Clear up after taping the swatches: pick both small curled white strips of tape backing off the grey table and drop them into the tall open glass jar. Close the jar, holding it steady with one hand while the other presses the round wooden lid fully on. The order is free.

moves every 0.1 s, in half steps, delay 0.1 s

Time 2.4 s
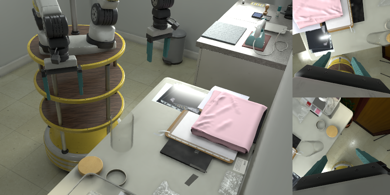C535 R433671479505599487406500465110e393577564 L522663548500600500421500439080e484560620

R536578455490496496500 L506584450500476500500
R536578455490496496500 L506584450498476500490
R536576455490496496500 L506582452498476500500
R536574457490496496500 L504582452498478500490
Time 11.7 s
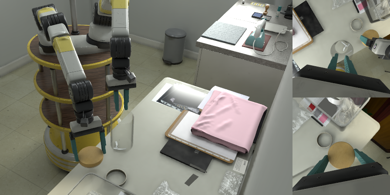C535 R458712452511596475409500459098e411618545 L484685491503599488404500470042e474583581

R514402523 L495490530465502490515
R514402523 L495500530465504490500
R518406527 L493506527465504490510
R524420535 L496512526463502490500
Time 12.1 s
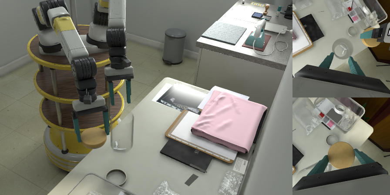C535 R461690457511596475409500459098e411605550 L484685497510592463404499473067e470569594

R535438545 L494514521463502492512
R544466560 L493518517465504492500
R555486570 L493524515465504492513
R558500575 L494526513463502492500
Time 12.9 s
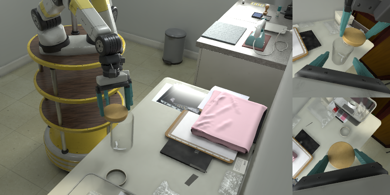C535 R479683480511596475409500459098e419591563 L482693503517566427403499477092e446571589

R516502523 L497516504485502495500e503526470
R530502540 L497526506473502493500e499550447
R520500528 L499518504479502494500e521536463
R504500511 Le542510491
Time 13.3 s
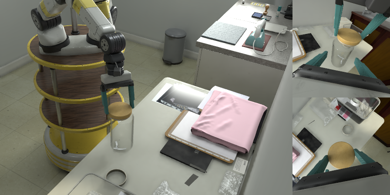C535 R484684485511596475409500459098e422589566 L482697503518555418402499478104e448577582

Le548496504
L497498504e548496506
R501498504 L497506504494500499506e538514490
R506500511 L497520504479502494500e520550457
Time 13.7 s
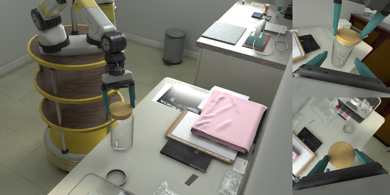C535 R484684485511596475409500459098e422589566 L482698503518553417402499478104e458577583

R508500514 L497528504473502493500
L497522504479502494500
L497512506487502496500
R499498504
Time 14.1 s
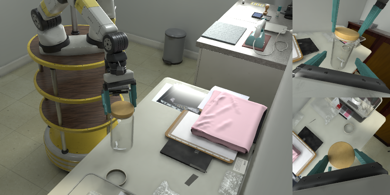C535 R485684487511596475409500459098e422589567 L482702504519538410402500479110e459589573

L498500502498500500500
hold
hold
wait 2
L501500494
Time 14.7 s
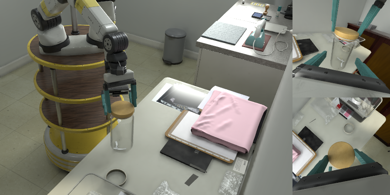C535 R486684487511596475409500459098e423589567 L482703504519537409402500479110e459590572

L502504486
L503508472
L505512460
L507516459
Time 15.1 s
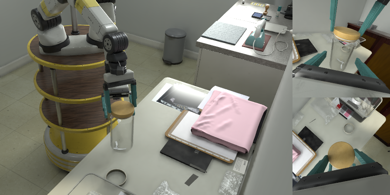C535 R486684487511596475409500459098e423589567 L483704499519537409402500479110e459592571

L507516459
L509514459
L509516461
L506514463e514526488
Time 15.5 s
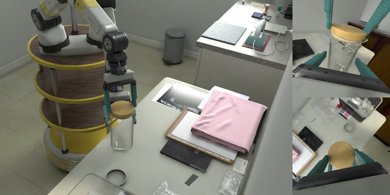C535 R486684487511596475409500459098e423589567 L485709488519537409402500479110e460598567

L506514466e516524489
L506508475
L503504484
L499502492
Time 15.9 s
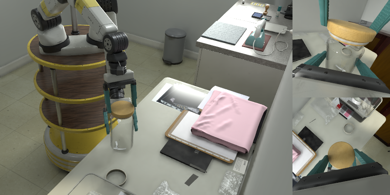C535 R486684487511596475409500459098e423589567 L486711482519537409402500479110e462601566

hold
hold
L500496502498500500483
hold
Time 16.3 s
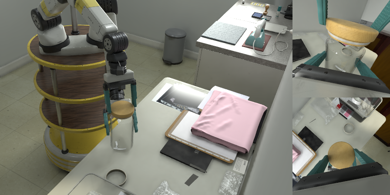C535 R486684487511596475409500459098e423589567 L486712481519537409402500479110e462602566

L498498502500500500500
L498498502
hold
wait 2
L498498502500500500490
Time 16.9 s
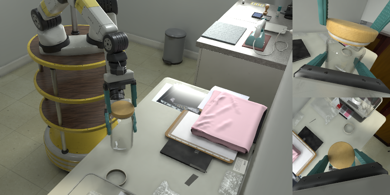C535 R486684487511596475409500459098e423589567 L486712481519537409402500479099e462602566

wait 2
R498506502
R498514500
R498520500
R498522500
R498520502
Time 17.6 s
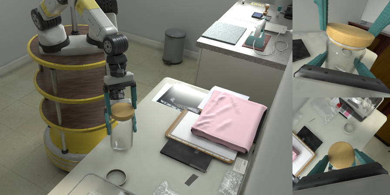C535 R486688486511596475409500459098e423591566 L486712481519537409402500479099e462602566

R498518502
R498516502
R498514502
R498514502
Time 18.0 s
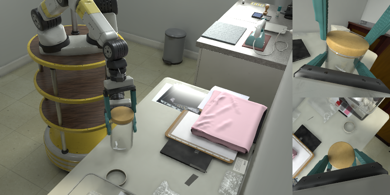C535 R485692486511596475409500459098e424592565 L486712481519537409402500479099e462602566

R498518502
R498518502500500500500
hold
hold
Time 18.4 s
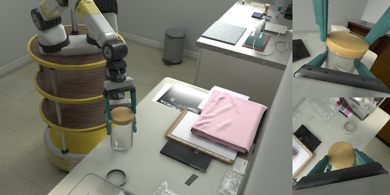C535 R486692486512596474409500458098e424592565 L486712481519537409402500480099e462602566

R498508502
R498504502
R497500504
R497496504
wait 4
R498494502500500500513 L500498502500500500511
hold
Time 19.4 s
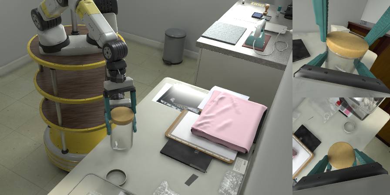C535 R485692486512596474409500458097e424592565 L486712481519537409402500480099e462602566

hold
hold
hold
R499490504 L496496510
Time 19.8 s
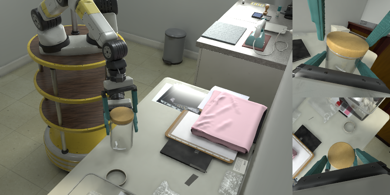C535 R485692486512596474409500458110e424592565 L486712481519537409402500479110e462602566

R499476504 L495492519
R497452506 L492484537
R494434509 L487476553
R491420519 L485472564
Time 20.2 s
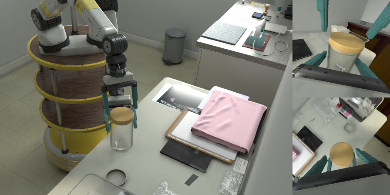C535 R485682487512596474409500458110e422587568 L485708489519537409402500480110e461597568

R487414530 L484472570
R484422536 L487472567
R482436531 L488476557
R488456524 L491484539
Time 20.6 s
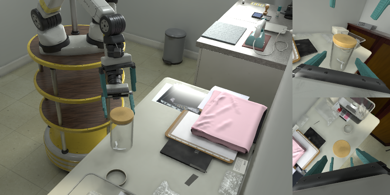C535 R482666494512596474409500458110e416577575 L482703503519537409402500479110e461590573

R493472515 L494488523500500500500
R496486510 L496494511
hold
R498500502
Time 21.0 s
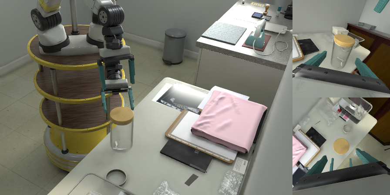C535 R481662496512596474409500458110e415575577 L481701506519537409402500479110e461588574

hold
hold
hold
hold
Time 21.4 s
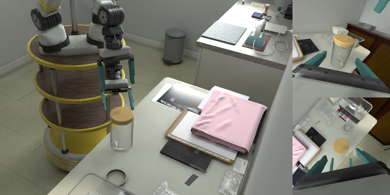C535 R481662496512596474409500458110e415575577 L481701506519537409402500479110e461589574

hold
hold
hold
hold
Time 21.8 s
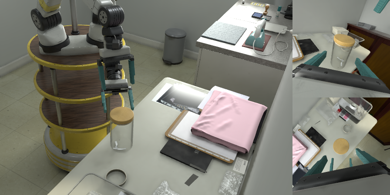C535 R481662496512596474409500458110e415575577 L481701506519537409402500479110e461589574

hold
hold
hold
hold
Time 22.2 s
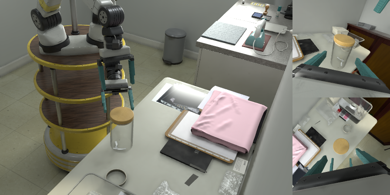C535 R481662496512596474409500458110e415575577 L481701506519537409402500479110e461589574

done
